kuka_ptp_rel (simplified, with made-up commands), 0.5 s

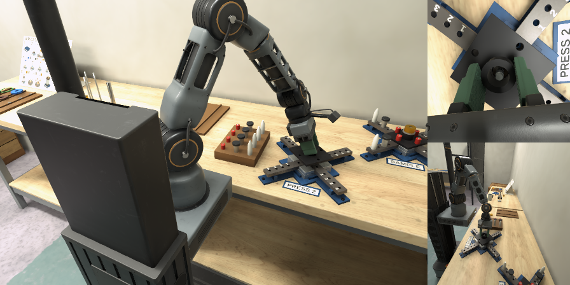R joints 35 20 121 -42 30 88, 375 -294 948, 2 -42 -91, -100 -5 0, 39. Torso joints 515. Base. Camera -430 -374 1465, 74 40 -54, 45 -89 -5

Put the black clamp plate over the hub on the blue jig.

PTP_REL {A1 0.07, A2 3.09, A3 0.05, A4 -4.06, A5 -2.26, A6 4.55}
GRIP(30.9)
